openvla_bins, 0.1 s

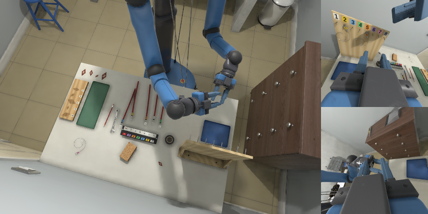R 252 -37 859, 86 -22 45, 11 96 25, 36. L 288 -36 974, -35 93 6, -93 -35 -7, 38. Base. Camera 2101, 0 -29 -96

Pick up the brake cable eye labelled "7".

128 128 128 128 128 128 98 128 128 128 128 128 128 103 119 111 135
